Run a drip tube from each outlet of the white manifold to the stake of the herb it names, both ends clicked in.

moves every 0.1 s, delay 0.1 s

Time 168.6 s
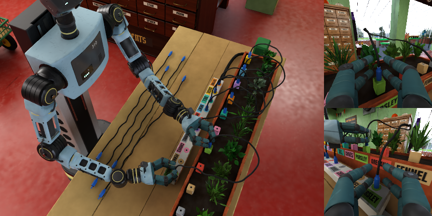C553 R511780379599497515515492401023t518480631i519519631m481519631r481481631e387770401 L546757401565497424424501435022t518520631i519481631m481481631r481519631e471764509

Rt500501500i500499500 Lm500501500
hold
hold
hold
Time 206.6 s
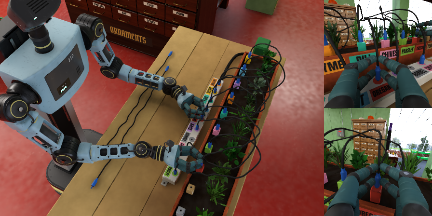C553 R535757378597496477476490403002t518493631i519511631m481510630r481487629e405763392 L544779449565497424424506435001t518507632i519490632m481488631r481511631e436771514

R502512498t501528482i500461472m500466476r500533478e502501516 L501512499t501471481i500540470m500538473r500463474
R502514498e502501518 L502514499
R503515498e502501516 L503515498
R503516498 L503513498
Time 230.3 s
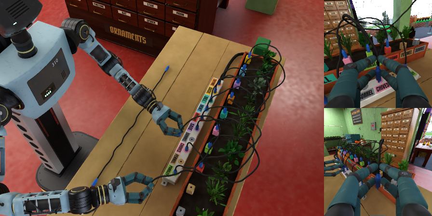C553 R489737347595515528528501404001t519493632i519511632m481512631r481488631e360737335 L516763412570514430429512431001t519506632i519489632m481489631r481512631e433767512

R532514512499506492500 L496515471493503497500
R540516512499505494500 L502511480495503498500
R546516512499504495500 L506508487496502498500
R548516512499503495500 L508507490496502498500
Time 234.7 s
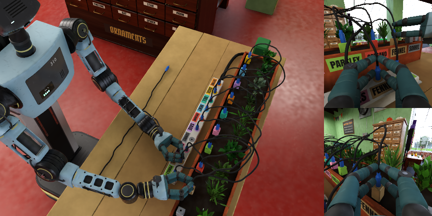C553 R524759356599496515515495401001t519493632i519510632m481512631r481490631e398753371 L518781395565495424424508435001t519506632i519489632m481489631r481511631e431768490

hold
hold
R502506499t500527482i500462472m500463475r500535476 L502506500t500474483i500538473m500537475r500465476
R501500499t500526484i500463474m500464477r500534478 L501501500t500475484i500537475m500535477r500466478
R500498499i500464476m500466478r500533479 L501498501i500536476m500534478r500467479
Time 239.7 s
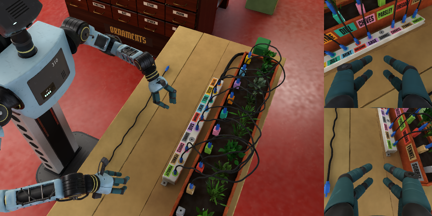C553 R461765361555575536579466449023t519480631i519520631m481519631r481480631e355731333 L507771459547573451420513442023t519520631i519480631m481480631r481520631e433756540

R481509511492500512500 L500504546515519504500
R481508511492500512500 L500503546514519504500
R481508511493499512500 L499504546515519504500
R482509511492499512500 L499504546515519504500
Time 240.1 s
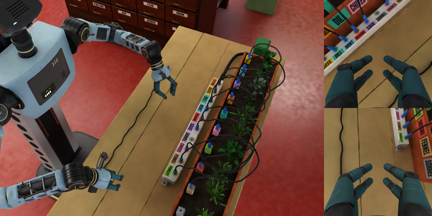C553 R454769365544585529584473452023t519480631i519520631m481519631r481480631e356730332 L506773474533583456408517465023t519520631i519480631m481480631r481520631e435746550

R482509512492499512500 L499505545515519504500
R482509511492500512500 L499505545515519504500
R481509511493500513500 L499505546515519504500
R481509511493500512500 L499504546515519504500
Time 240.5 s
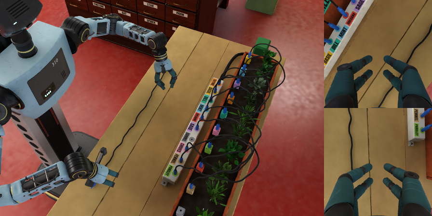C553 R448772368531593521587481455023t519480631i519520631m481519631r481480631e359731332 L505775490519592465402517490023t519520631i519480631m481480631r481520631e435738556

R481510511493499512500 L499506546515519504500
R481512511492499512500 L499507546515519503500
R481514511493499511500 L498511547515518503500
R480517512493500511500e511505503 L498515548514517503500
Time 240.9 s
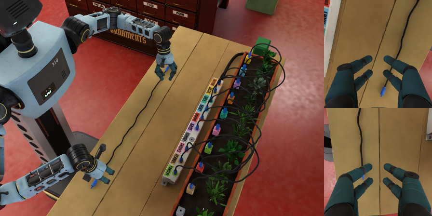C553 R441776372517598512589490457023t519480631i519520631m481519631r481480631e363733333 L505777506508597478402512515023t519520631i519480631m481480631r481520631e436732559

R480519512494500510500 L498518548513516503500
R481519511494500509500 L498519546512514503500
R484516509495499507500 L498516538510511502500
R488511506497500505500 L498512527507508501500
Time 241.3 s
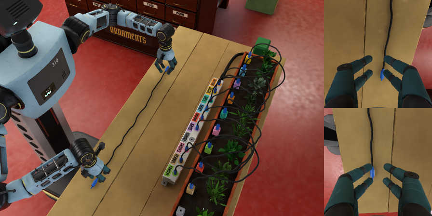C553 R435782376506600504590497457023t519480631i519520631m481519631r481480631e366735335 L504783522501600491407504536023t519520631i519480631m481480631r481520631e435728561

R492507503498500503500 L498507515
L499503507502502500500
hold
L499499501501500500500
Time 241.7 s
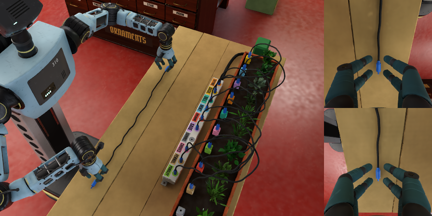C553 R432785377501600501591500458023t519480631i519520631m481519631r481480631e367736335 L504786530499600497409501542023t519520631i519480631m481480631r481520631e434728562

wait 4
L499500499
R499500499
L498499499
L498499499
hold
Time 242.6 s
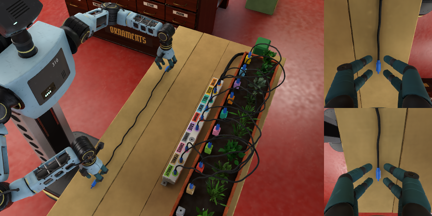C553 R432786377501600501591500458023t519480631i519520631m481519631r481480631e367736335 L504786530499600498409500542023t519520631i519480631m481480631r481520631e434728562

R499500500
hold
R499502500 L499501500
R499513499 L498510500
R499524499501499500500 L498520500
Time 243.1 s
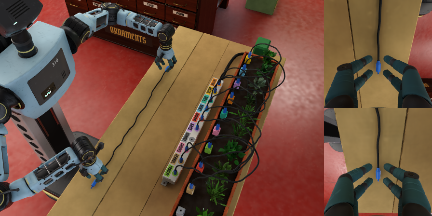C553 R432786377501600501591500458023t519480631i519520631m481519631r481480631e367736336 L504787530499600498409500542023t519520631i519480631m481480631r481520631e434728562

R499525499 L498522500
R499519500 L499518500
R499512500 L499511499
R499507500 L499507500
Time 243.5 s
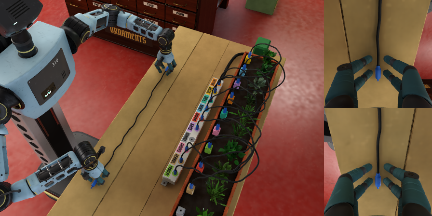C553 R432794377500600502591501458023t519480631i519520631m481519631r481480631e366738337 L503794530499600498409500542023t519520631i519480631m481480631r481520631e434729561

R499504499
L499502500
Lm500501500
Rm500500501 Lr500500501
Rr500500501
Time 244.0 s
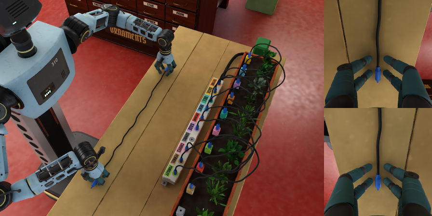C553 R432794377501600502591500458023t519480631i519520631m481519630r481480631e366739337 L503794530500600498409500543023t519520631i519480631m481480631r481520631e434730561

hold
Rt500504500i500495500m500496500r500504500 Lt500495500i500504500m500504500r500496500
L499502500500500500500
Rt500504500m500496500r500504500 Lt500495500i500504500m500504500r500496500
Rt500504500i500495500m500496500r500504500 Lt500495500i500504500m500504500r500496500
Rt500504500i500495500m500496500r500504500 Lt500495500i500504500m500504500r500496500
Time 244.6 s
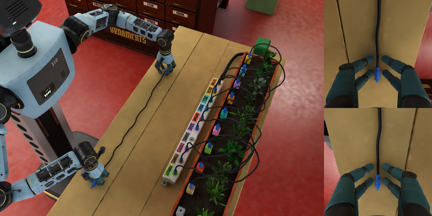C553 R432794377501600501591500458015t519484631i519516631m481518631r481481631e366739337 L503794530500600499409500542015t519515631i519484631m481482631r481518631e434730561

Rt500504500m500501500r500499500 Lt500495500i500504500m500504500r500501500
Rt500504500i500495500m500501500r500499500 Lt500495500i500504500m500504500r500501500
Rt500504500i500495500 Lt500495500i500504500m500504500
Rt500504500 Lt500495500i500504500m500504500
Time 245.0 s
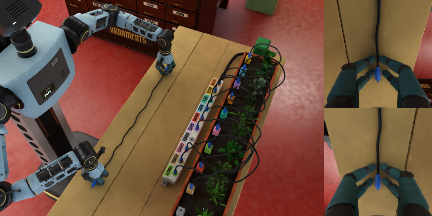C553 R432794377501600501591500458006t519489631i519511631m481517630r481482631e366739337 L503794530500600499409500542005t519509631i519488631m481486631r481518631e434730561

Rt500505500i500495500 Lt500494500i500505500m500499500
Rt500505500
Rt500506500i500494500 Lt500496498i500505498m500503499r500497499
Rt500502499i500497499m500499500 Lt500491496i500513495m500513496r500489497
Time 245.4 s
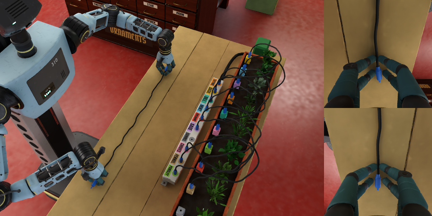C553 R432794377501600502591500458003t519491632i519510632m481518631r481481631e366739337 L503794530499600498410500543002t518507632i519488632m481486631r481518631e434730561

Rt500508496i500489495m500491497r500509497 Lt500486493i500520490m500520492r500482493
Rt500513494i500481491m500484495r500516495 Lt500484492i500522489m500519491r500482493
Rt500516492i500477488m500481492r500520492
R499502500r500515494 L500501499m500518491
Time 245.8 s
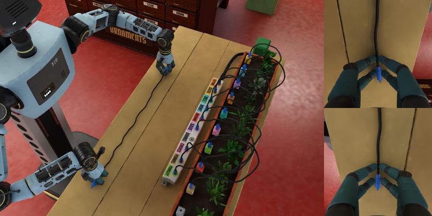C553 R432794377501600502591500458002t519491632i519510632m481512629r481487629e365739337 L503794530499600498410500543002t518507632i519489632m481491630r481515630e434730561

R499499500m500486494 L500498499t500485492
R500491501 L500490498
R501480503 L498479497
R501472505 L496472496e500491503
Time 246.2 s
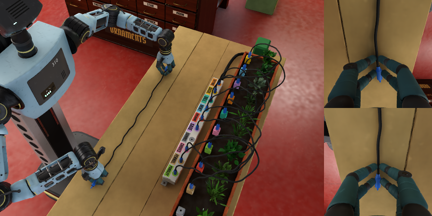C553 R432794377501600502591500458002t519491632i519510632m481511629r481488629e366739337 L503794529499600498409500542002t518507632i519489632m481491630r481514630e434730561

R500473505 L495472495
R500480504 L496479496
hold
hold
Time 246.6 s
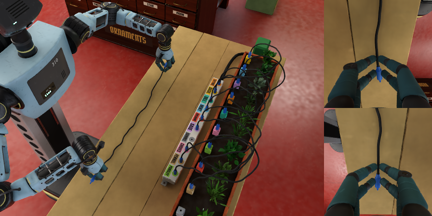C553 R432785379501600502591500458002t519491632i519510632m481511629r481488629e368737336 L502785528500600498409500542002t518507632i519489632m481491630r481514630e434727562

R499499500
hold
hold
R502496497501501499500 L501496497499498500500
R505492493502502498500 L504491492498496499500
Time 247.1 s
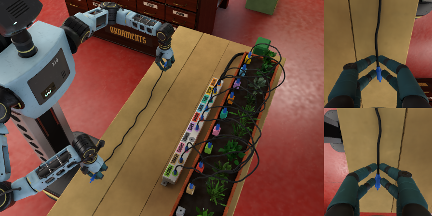C553 R433784379501600502591500458002t519491632i519510632m481511629r481488629e368736336 L502784528499600498409500542002t518507632i519489632m481491630r481514630e434727562

R512482485504505496500 L511481483495493498500
R518473477507507495500 L517472475491489496500
R524464470509509493500 L523463467488486495500
R528459466511510492500 L527458462487484494500
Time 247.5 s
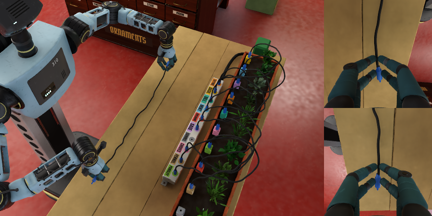C553 R435780376503600505589499455002t519491632i519510632m481511629r481488629e368734335 L505780524501600495407503537002t518507632i519489632m481491630r481514630e437726561

R531456464512511491500 L529455459486483494500
R531455463512512491500 L529454459485482494500
R531456464512512491500 L528455458485482494500
R530457465511512491500 L527457458485482494500
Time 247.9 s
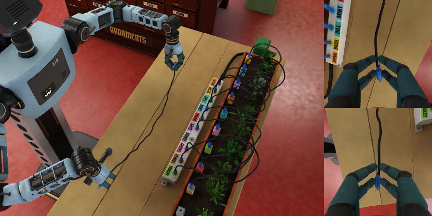C553 R447764363515597519582498443002t519491632i519510632m481511629r481488629e368730333 L516764509511597480402514515002t518507632i519489632m481491630r481514630e444722558

R529461467511511490500 L525460457485482493500
R528464468511512490500 L523464456485481493500
R527468469512512490500 L521467455485481493500
R527469471512512491500 L520469455485482493500
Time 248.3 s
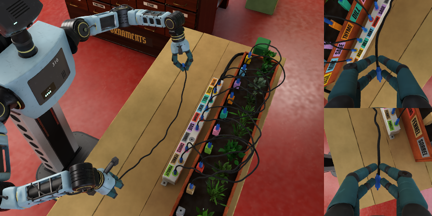C553 R458750352528592529573499432002t519491632i519510632m481511629r481488629e371727332 L526751495524591467403522490002t518507632i519489632m481491630r481514630e451725551

R526471471512512491500 L519470455485482493500
R527471472512512490500 L518470455485482493500
R526472473512512490500 L517471454484482494500
R526473474511512490500 L517472454484481494500
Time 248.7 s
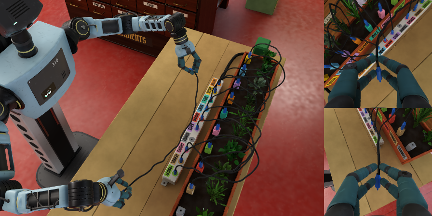C553 R469740342542583537563503422002t519491632i519510632m481511629r481488629e376725333 L534740479539583460410525465002t518507632i519489632m481491630r481514630e458730542

R526474475511513491500 L516473454485481493500
R527475477511512491500 L515475453486482493500
R528478481510511491500 L513478450487484494500
R531480485509510491500 L511482447489487495500
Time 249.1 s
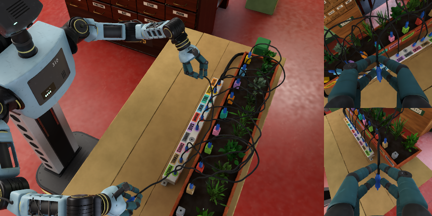C553 R477732334554574541553508416002t519491632i519510632m481511629r481488629e382722335 L540732465552574457420524445002t518507632i519489632m481491630r481514630e464732531

R536485491506508491500 L508489442492491496500
R540490497503507491500 L506495438495495497500
R541494502501506491500 L503502437497498498500
R539498504501505491500 L500508440497500498500
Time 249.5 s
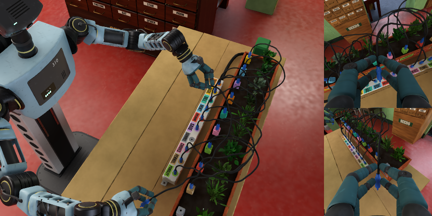C553 R491725329566562542545512411002t519491632i519510632m481511629r481488629e391719338 L545726443562565457431520431002t518507632i519489632m481491630r481514630e469733516

R531506505501506488500e510507508 L493518453495502495500
R522515506501507485500 L486529469491503493500e488524499
R511525507501509482500 L478541486487504490500
R503530507501510480500 L473549499484506488500
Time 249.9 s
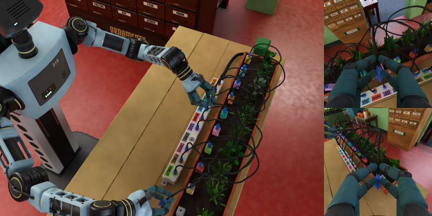C553 R503726330576552539540509409002t519491632i519510632m481511629r481488629e395721341 L544731425565560453431519430002t518507632i519489632m481491630r481514630e469736506

R499534507502510478500 L471554506483507487500
R498535506502510477500 L470555508482507486500
R500534506502510478500 L473554506482507486500
R504532506502510479500 L478552503481507486500
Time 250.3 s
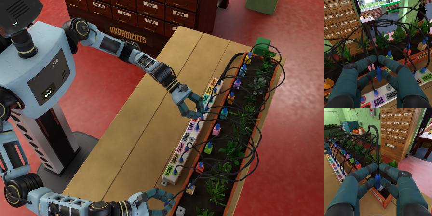C553 R505736332590531530531502405002t519491632i519510632m481511629r481488629e385738343 L535748425568539439429516431002t518507632i519489632m481491630r481514630e456751519

R512527505502509481500 L487548499481507486500
R519523505502509483500 L496544495482506487500
R522519505501507486500 L502539493484505488500
R521517505501506489500 L505532492487504490500
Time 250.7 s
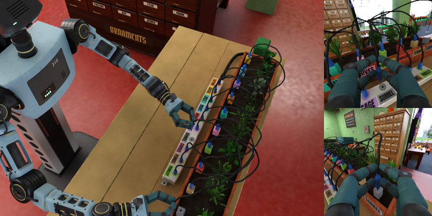C553 R508745333598508520520499402002t519491632i519510632m481511629r481488629e384750352 L530764424567513427426513434001t518507632i519489632m481491630r481514630e442761522

R515512504500504493500 L503523494491503493500
R508508503500502496500 L501513496
R502503502500501498500 L500506499
hold
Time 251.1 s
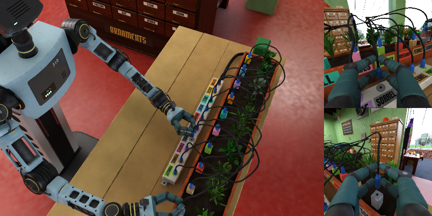C553 R514751334599498515515498401002t519491632i519510632m481511629r481488629e391752360 L531773422565498424425512435001t518507632i519489632m481491630r481514630e442762517

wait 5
R499498501
L500499501
hold
hold
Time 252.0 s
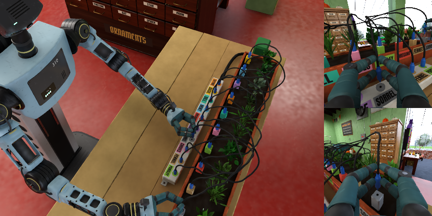C553 R515751334599497515515498401002t519492632i519510632m481511629r481488629e391752361 L532774422565498424425512435001t518507632i519489632m481491630r481514630e442762517

hold
R498504501501500500500t500518491i500474486m500483492r500518492 L497503501500500499500t500483491i500525487m500521489r500479491
R497508500t500522488i500468480m500476487r500524487 L496506501t500478487i500532480m500527483r500473485
R497511500t500523487i500467479m500475486r500525486 L497509501m500528483r500472485
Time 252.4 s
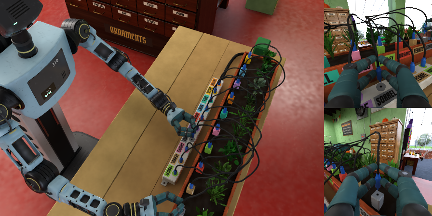C553 R514752334599497515515499401002t519492632i519510632m481511629r481488629e391753361 L531774422565497424425513435001t518507632i519489632m481491630r481514630e442762517

R498510500501500500500 L498509501m500529482r500472484
R499509501 L499509500
R500508501 L499509500
R500507501t500520490i500471484m500480490r500520490 L500507500
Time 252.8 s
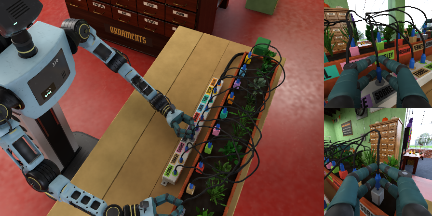C553 R514755334599497515515500401002t519492632i519510632m481511629r481488629e392753362 L531777422565497424425513435001t518507632i519489632m481491630r481514630e441763516

R500507501t500519491i500473485m500482491r500518491 L500507500
Rt500520490i500472484m500481490r500520490 L500507499t500477487i500533480
Rt500520489i500470483m500479489r500521489
Rt500521488i500469481m500478488r500522488
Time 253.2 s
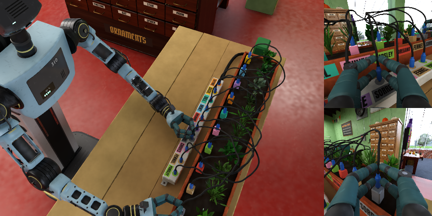C553 R514756334599496515515499401002t519492632i519510632m481511629r481488629e393753363 L531779422565496424425513435001t518507632i519489632m481491630r481514630e442763515

Ri500468480m500477487r500523487 L500505500
Rt500523487i500467479m500476486r500524486
Rm500475486r500525486
R501505500t500524486i500465477m500474484r500526485 L501507500t500474483i500538473m500534476r500467479
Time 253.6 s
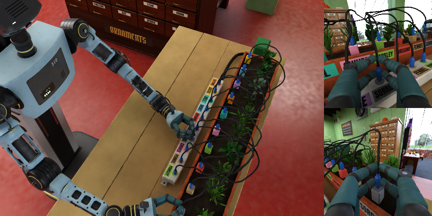C553 R514756334599496515515499401002t519492632i519510632m481511629r481488629e393753363 L531779422565496424425513435001t518507632i519489632m481491630r481514630e442763515

R501508500t500525485i500464476m500473483r500527484 L501510500t500473482i500539472m500535475r500466478
R502511500 L502511500
R502513501t500521488i500469481m500478488r500522488 L501513499i500539471r500465477
R503515500t500518491i500474486m500484492r500516492 L502515499
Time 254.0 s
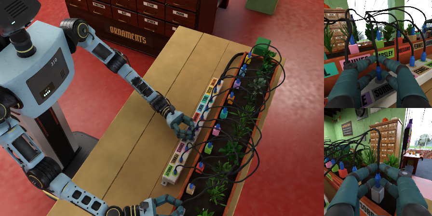C553 R514757334599496515515499401002t519492632i519510632m481511629r481488629e394752363 L531779422565496424425513435001t518506631i519489632m481491630r481513630e442763515

R503515500t500514494i500480491m500490496r500510496 L503516498
R504515500t500509496i500487494m500496498r500504498 L503516499
Ri500488495m500498499r500502499
hold
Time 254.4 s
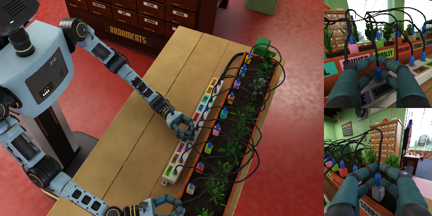C553 R514758335599495515515499401002t519492632i519510632m481511629r481488629e395752364 L531780422565495424425513435001t518506631i519489632m481491630r481513630e442763513

hold
Rt499508497
hold
hold
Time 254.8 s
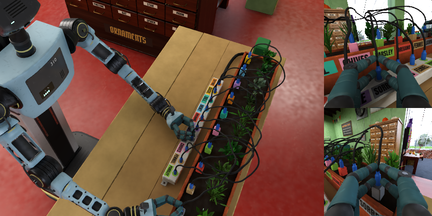C553 R514759334599496515515499401001t520492632i519510632m481512629r481488629e395752364 L531781422565495424425513435001t518506631i519489632m481491630r481513630e442763514

R502504499 L501506500i500538473m500534476r500467479
R501500499 L501500500t500474484i500537475m500533478r500469481
R500498499 L500498501t500475485i500536476m500532479r500470482
R499496500 L500496501t500476485i500535477m500531480r500471482
Lt500476486i500534478m500530481r500471483
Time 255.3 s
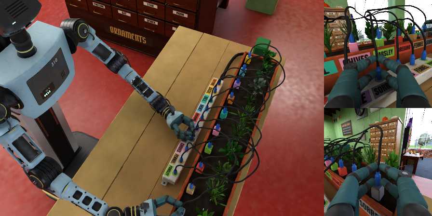C553 R514759334599497515515500401001t520492632i519510632m481512629r481487629e394753363 L531781422565497424425513435001t518506632i519489632m481491630r481513630e442763515

Lt500477486r500472483
Li500533479m500529482r500472484
hold
hold
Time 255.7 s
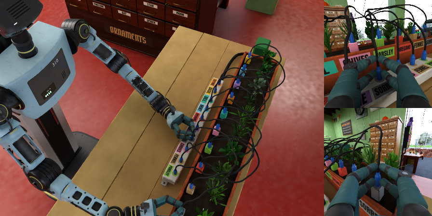C553 R514759334599497515515500401001t520492632i519510632m481511629r481487629e393753363 L531780422565498424425512435001t518507631i519489632m481491630r481514630e442763516

hold
R499497500 L499499501m500528482
hold
hold
Lt500477487
R499497501
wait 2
L499500500
L500501500
hold
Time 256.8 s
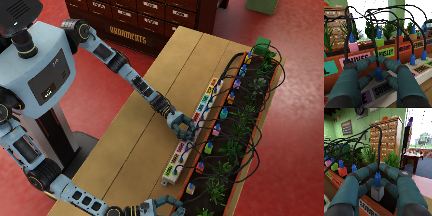C553 R514758334599497515515500401001t520492632i519510632m481511629r481487629e392753363 L531781422565497424425513435001t518506632i519489632m481491630r481514630e441763516

hold
hold
R500500501
R501503501
R501506502
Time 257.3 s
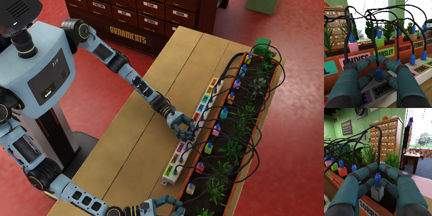C553 R514759334599497515515500401001t519492632i519510632m481511629r481487629e393753363 L531781422565497424425513435001t518506632i519489632m481491630r481514630e442763515

R501508502 Lr500473485
R502510501
R501511501 L500501500
R500510501m500496499r500504499
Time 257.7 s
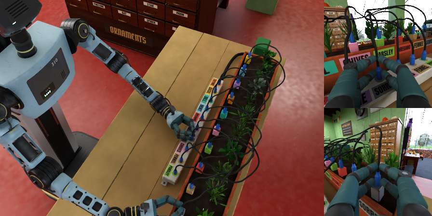C553 R514759334599496515515499401001t520492632i519510632m481512629r481487629e394752364 L531781422565497424425513435001t518506632i519489632m481491630r481514630e442763515

R499509501t499509496i500486494m500495498r500506498
R498509500t499510496i500485494m500493498r500507498
R497509500t499511495i500484493m500492497r500508497
R498509500i500482492m500491497r500510497
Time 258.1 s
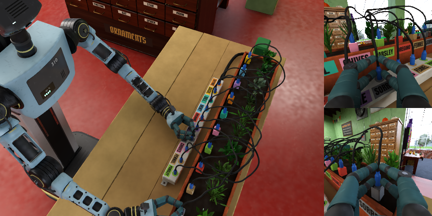C553 R514759334599496515515499401001t520492632i519510632m481512629r481487629e395752364 L531781423565497424425513435001t518506632i519489632m481491630r481514630e442763515

R500508500t499512494i500481491m500490496r500511496
R501508501t499508497i500488495m500496499r500504499
Rm500497499
Ri500487495m500496499
Rt499509496i500485494m500494498r500506498
Rt499510495i500484493m500493497r500508497
Rt499511495i500483492m500491497r500509497
R500506500t499512494i500481491m500490496r500510496
R500502500t499513494i500480491m500489496r500511496
